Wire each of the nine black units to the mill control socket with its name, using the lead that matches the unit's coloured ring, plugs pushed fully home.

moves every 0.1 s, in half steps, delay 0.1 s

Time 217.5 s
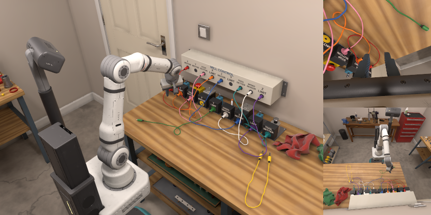C536 R488736602488592536405500469030e439642517

R391548496499434501500
R393550494499436501500
R394552496500436500500
R397552496500438500500
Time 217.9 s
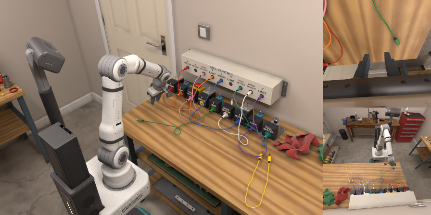C536 R464747602473593526430500428030e437642520

R411560496500446500500
R427566495500456500500
R456560497500474500500
R482546498500488500500
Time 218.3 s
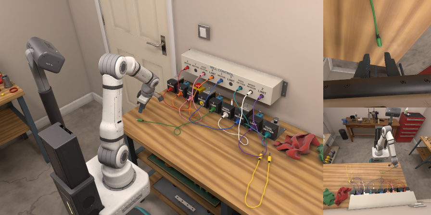C536 R445760601466593513464500407030e435644528

R497526500
hold
hold
hold
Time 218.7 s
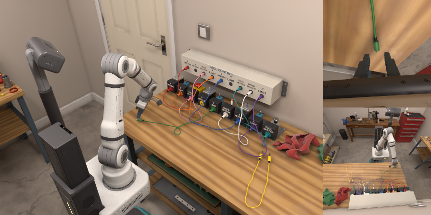C536 R442766601465593511469500405030e437646532

hold
R500514500
R499528501500498500500
R499536501
R499534501
